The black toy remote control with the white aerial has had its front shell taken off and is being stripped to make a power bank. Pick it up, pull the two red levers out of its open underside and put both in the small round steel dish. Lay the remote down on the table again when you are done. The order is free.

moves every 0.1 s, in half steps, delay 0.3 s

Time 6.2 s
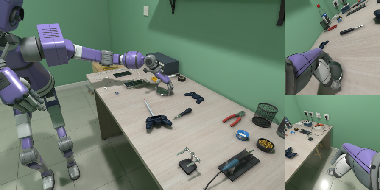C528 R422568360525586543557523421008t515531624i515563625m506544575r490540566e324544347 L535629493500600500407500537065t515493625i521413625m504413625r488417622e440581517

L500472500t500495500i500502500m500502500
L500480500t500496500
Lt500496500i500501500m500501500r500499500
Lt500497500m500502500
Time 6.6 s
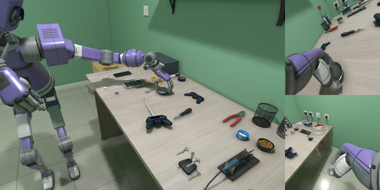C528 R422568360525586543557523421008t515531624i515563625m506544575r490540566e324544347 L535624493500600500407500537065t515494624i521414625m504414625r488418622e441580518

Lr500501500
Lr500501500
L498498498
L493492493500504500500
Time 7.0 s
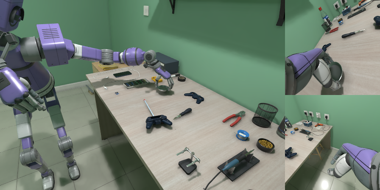C528 R422568360525586543557523421008t515531624i515563625m506544575r490540566e324544347 L535621493500600500407500537067t515495624i521413625m504413625r488418622e441579518

L484484488500508500500
L473474476500516500500
L462468465500524500500
L450468453500530500500
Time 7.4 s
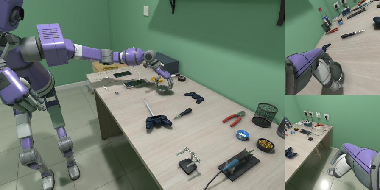C528 R422568360525586543557523421008t515531624i515563625m506544575r490540566e324544347 L534621492500600500408500538067t515495624i521413625m504413625r488418622e441579518

L439470443500536500500e484504516
L434480436500540502500
L430490434500542502500
L429496432500544502500
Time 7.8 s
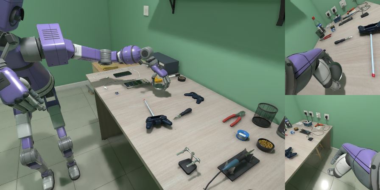C528 R422568360525586543557523421008t515531624i515563625m506544575r490540566e324544347 L526614485501600500415500553067t515495624i521413625m504413625r488418622e437581521

L429500432498544502500
L429500432498544502500
L429500432500544502500
L427502431500544502500
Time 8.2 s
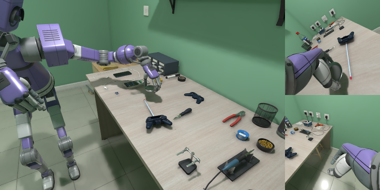C528 R422568360525586543557523421008t515531624i515563625m506544575r490540566e324544347 L511611471501600501436500577067t515495624i521413625m504413625r488418622e434583523

L427502429500544500500
L430502434498544500500
L432506436498542502500e515488492
L439516441500538502500
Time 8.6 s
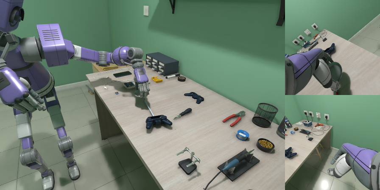C528 R422568360525587543557523421008t515531624i515563625m506544575r490540566e324544347 L495611455500600501465500594067t515495624i521413625m504413625r488418622e434584523

L447528448500532502500
L457540458498526502500
L466550467498520500500
L475550476500514500500
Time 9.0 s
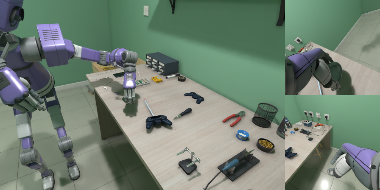C528 R422568360525587543557523421008t515531624i515563625m506544575r490540566e324544347 L480613442501600500496500600067t515495624i521413625m504413625r488418622e437582521

L484544484500510500500
L491532491500506500500
L496522497
L498512500
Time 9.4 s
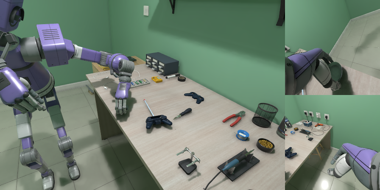C528 R422568360525587543557523421008t515531624i515563625m506544575r490540566e324544347 L472623434500600500512500599067t515495624i521413625m504413625r488418622e439583519

L500508500t501497500m500501500
Lt500499500i500501500
Lt500501500i500499500m500499500r500499500
Lt500501500i500498500m500498500r500498500
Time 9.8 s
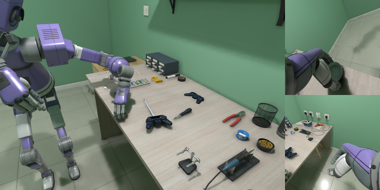C528 R422568360525586543557523421008t515531624i515563625m506544575r490540566e324544347 L471629433500600500514500599067t515495624i521413625m504413625r488418622e438584518

Lt500502500i500497500m500497500r500497500
Lt500503500i500497500m500497500r500497500
Lt500506500i500494500m500494500r500492500
Lt500510500i500490500m500489500r500484500
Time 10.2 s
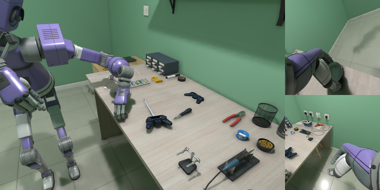C528 R422568360525586543557523421008t515531624i515563625m506544575r490540566e324544347 L471629433500600500514500599069t516496624i521412625m504412625r487417622e438584518

Lt499507500m500491500
hold
Li500499500
hold
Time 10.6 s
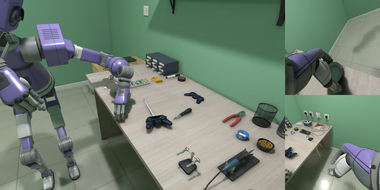C528 R422568360525586543557523421008t515531624i515563625m506544575r490540566e324544347 L471629433500600500514500599087t515505624i521402625m504403625r487404622e438584518

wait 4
L500490500
R500500502 L500478500
L502466498
L508454499498498500500t500496500i500503500m500503500r500502500
L525450497498494500500t500491500i500509500m500508500r500508500
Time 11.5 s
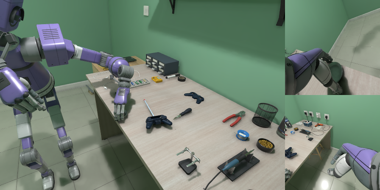C528 R422568360525586543557523421008t515531624i515563625m506544575r490540566e324544347 L471628433500600500514500599091t515506624i521400625m504400625r487400622e439583518

L543454496498490502500t500488500i500512500m500512500r500512500
L566462493498484502500t500498500i500501500m501500500r500506500
L584472491496480499500t500494500i500503500m500502500r500506500
L596480489496476499500t500497500m500503500r500502500
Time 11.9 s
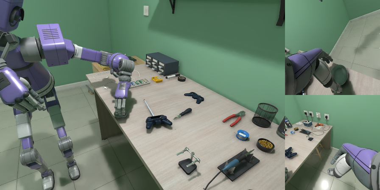C528 R422568360525586543557523421008t515531624i515563625m506544575r490540566e324544347 L474619432501600499512501599083t515502624i521404626m504403625r487403622e440581518

L601484488496474499500t500495500i500504500m500505500r500503500
L599486487494474499500t500498500i500503500m500505500e536438471
L595488485494476497500t500495500m500501500e537424467
L575494482496482497500t500499500m500502500e533412462
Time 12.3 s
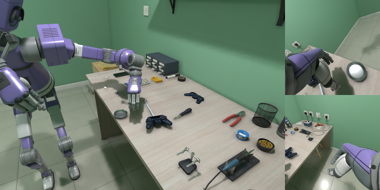C528 R422568360525586543557523421008t515531624i515563625m506544575r490540566e324544347 L491612430500600497498503600069t515494624i521411625m504409625r488412622e447574512

L553500483498486500500t500501500e528388461
L545504484498486498500t500502500
L536512477498490498500
L520516468498494498500
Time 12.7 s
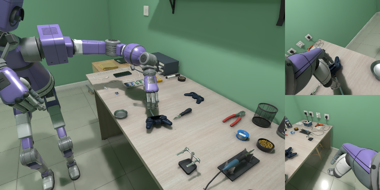C528 R422568360525587543557523421008t515531624i515563625m506544575r490540566e324544347 L512610427501600493480507598062t515491624i521414625m504413625r488413622e457551503

L507516475
L500510484
L497506492
hold
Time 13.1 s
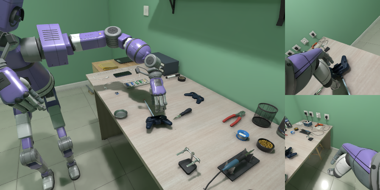C528 R422568360525587543557523421008t515531624i515563625m506544575r490540566e324544347 L518612422502600493474507596063t515492624i521414625m504414625r488413622e459543494

hold
L500500500
L497504495
L496508487
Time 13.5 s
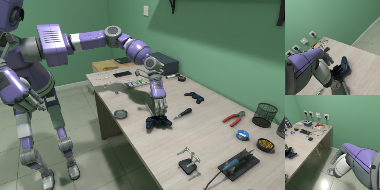C528 R422568360525586543557523421008t515531624i515563625m506544575r490540566e324544347 L518613420503600493474508596063t515492624i521414625m504414625r488413622e460542492

L493516481
L491522477
L491530477e506514485
L493536481e506520487
L497536490e503518490
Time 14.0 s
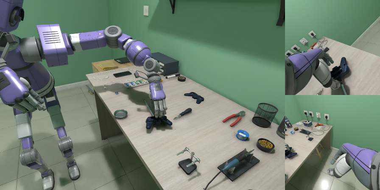C528 R422568360525586543557523421008t515531624i515563625m506544575r490540566e324544347 L517615417503600493474507596063t515492624i521414625m504414625r488413622e461542490

L501528496498500502500
L500518498
L500510498
hold
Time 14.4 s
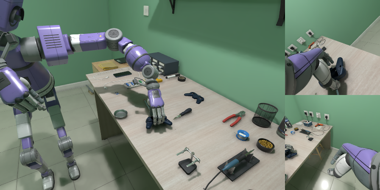C528 R422568360525586543557523421008t515531624i515563625m506544575r490540566e324544347 L515622413502600493474507596063t515492624i521414625m504414625r488413622e462545486

hold
Lt500497500i500502500m500503500r500503500
Lt500495500i500505500m500505500r500505500
Lm500505500r500505500
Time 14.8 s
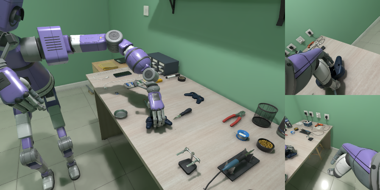C528 R422568360525586543557523421008t515531624i515563625m506544575r490540566e324544347 L516625413502600492474508596063t515492624i521414625m504414625r488413622e462547485

Lt500496500i500505500m500505500r500505500
Lt500496500i500505500m500505500r500505500
Lt500496500i500505500m500505500r500505500
Lt500496500i500505500m500505500r500505500
Lt500501500i500505500m500501500r500505500
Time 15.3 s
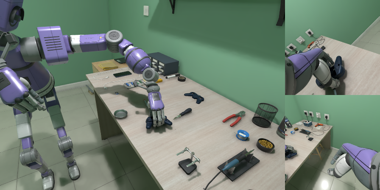C528 R422568360525586543557523421008t515531624i515563625m506544575r490540566e324544347 L516625413502600492474508596053t515487624i521419625m504419626r488419622e462547485

Li500505500r500505500
Li500505500r500500499
Li500505500r500499500
Li500506500
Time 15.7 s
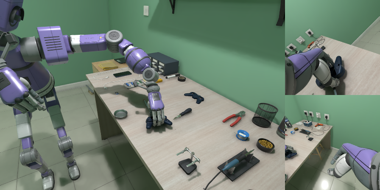C528 R422568360525586543557523421008t515531624i515563625m506544575r490540566e324544347 L516625413502600492474508596046t515486625i521425626m504423626r488424622e462547485

Lt500492499i500503499m500503499r500501500
Lt501479497i500508498m500506499r500503499
Lt502469493i500513496m500509498r500504499
Lt502468492i499514495m500510497r500505499
